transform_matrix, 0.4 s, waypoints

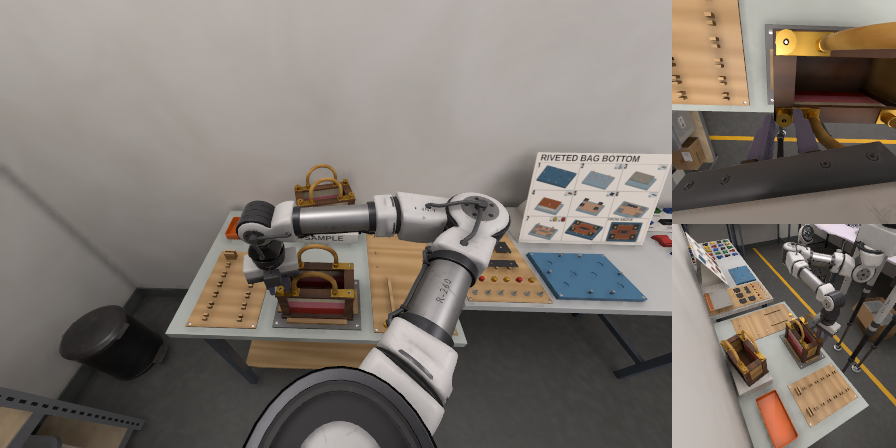R 551 154 146, 0 0 -100, 26 -97 0, 25. Base. Camera 252 3 665, 72 3 -70, 4 -100 0
matrix: 0.966 0.257 0.000 0.551 0.257 -0.966 -0.001 0.154 0.000 0.001 -1.000 0.146; gripper: 0.025
base: 0.000 0.000 0.000

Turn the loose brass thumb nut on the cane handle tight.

matrix: 0.369 0.929 0.002 0.551 0.929 -0.369 -0.001 0.153 0.000 0.002 -1.000 0.147
